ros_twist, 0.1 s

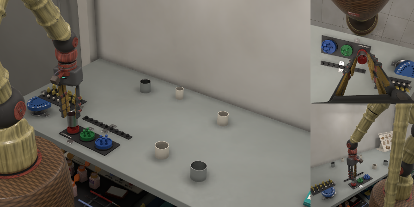R 381 81 91, -1 -1 -100, -23 97 0, 37. Base. Camera -763 -1096 1063, 71 50 -50, 58 -82 0

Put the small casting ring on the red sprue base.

twist: {linear: {x: -0.001, y: 0.004, z: -0.024}, angular: {x: 0.00, y: 0.00, z: 0.00}}
gripper: {position: 0.031}
cmd_vel: {linear: {x: 0.000, y: 0.000}, angular: {z: 0.00}}
